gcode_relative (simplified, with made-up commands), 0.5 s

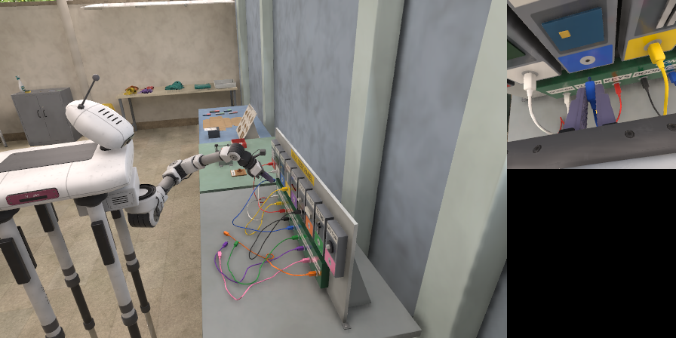R 825 86 213, 70 -9 -71, -14 -99 -1, 13. Base. Camera 375 -1157 879, 26 87 -42, 95 -30 -4

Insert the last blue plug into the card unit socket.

G91 G1 X14.2 Y-2.2 Z-0.4 A0.0 B-0.7 C0.1 S0.0
